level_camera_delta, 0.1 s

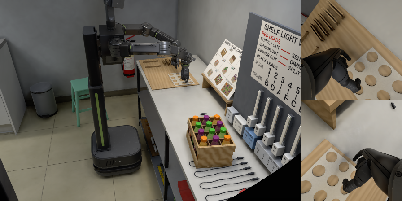R 266 939 1870, -12 80 59, 16 60 -78, 40, tips 12 3 98, 13 76 99, 5 36 62, -8 33 56, -18 33 50. L 225 939 2074, 12 80 -59, 15 -60 -78, 40, tips 13 -3 97, 13 -75 99, 5 -37 62, -8 -34 56, -18 -33 50. Base. Camera 1806, 0 52 85, 100 1 0

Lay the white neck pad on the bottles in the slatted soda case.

R500530508499500500499t500500499i500499500m500500500r500500500l501500500 L503531492500500500501t500501501m501500500r500500501l500500500 B500500500
